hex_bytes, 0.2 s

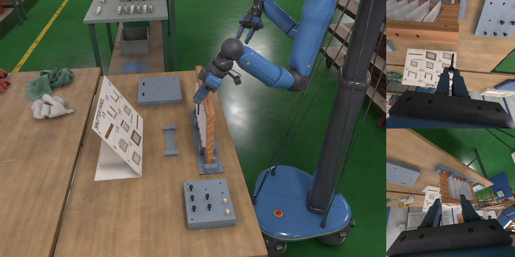R 232 640 1634, -45 68 -58, 79 0 -61, 45. L 4 638 1062, -52 85 2, -4 0 -100, 12. Base. Camera 982, -1 59 81, 100 2 0

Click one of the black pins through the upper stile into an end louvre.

80080080080080080085B7CD6B773F86081A8A9FEF800800800
